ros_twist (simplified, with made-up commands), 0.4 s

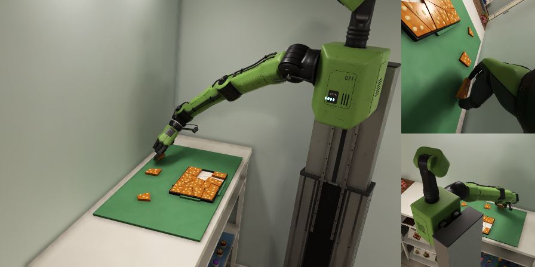R 92 -730 894, 14 -42 -89, 96 27 2, 38, tips 15 10 124, 15 83 126, 6 44 70, -10 40 62. Base. Camera 1316 280 1618, -78 -51 -36, -57 82 7

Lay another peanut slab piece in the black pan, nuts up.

twist: {linear: {x: 0.000, y: 0.000, z: 0.040}, angular: {x: 0.13, y: 0.02, z: 0.04}}
gripper: {position: 0.023}
thumb: {thumb_x: -0.004, thumb_y: 0.001, thumb_z: 0.000}
index: {index_x: 0.000, index_y: -0.003, index_z: 0.000}
middle: {middle_x: 0.000, middle_y: 0.000, middle_z: -0.007}
ring: {ring_x: 0.000, ring_y: 0.005, ring_z: -0.005}
cmd_vel: {linear: {x: 0.000, y: 0.000}, angular: {z: 0.000}}
